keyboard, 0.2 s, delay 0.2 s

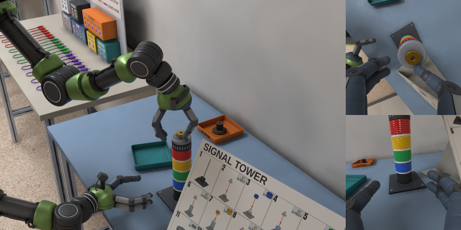R -118 847 1040, 93 8 36, 36 -1 -93, 85, tips 0 -52 145, 12 50 147, -12 50 147. L -15 681 1066, -1 100 0, 100 1 -7, 41, tips 0 27 145, 12 -31 147, -12 -31 146. Base. Camera 923, -2 50 87, 100 3 0

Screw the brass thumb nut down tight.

L> w8 q21 z5
